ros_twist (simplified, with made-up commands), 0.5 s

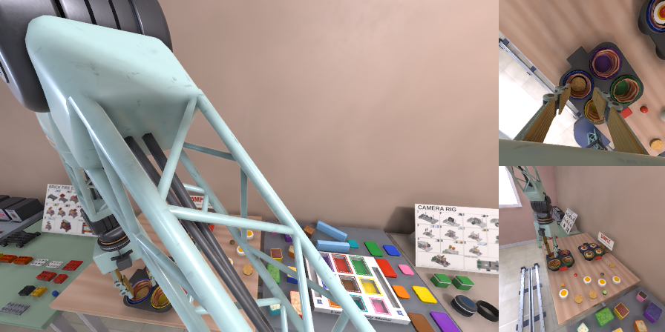R 386 661 933, 0 0 -100, 65 -76 0, 60. Base. Camera 71 221 1597, 89 11 -44, 12 -99 0

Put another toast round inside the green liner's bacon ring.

twist: {linear: {x: 0.033, y: -0.195, z: 0.002}, angular: {x: 0.01, y: 0.01, z: -0.05}}
gripper: {position: 0.060}
cmd_vel: {linear: {x: 0.000, y: 0.000}, angular: {z: 0.000}}
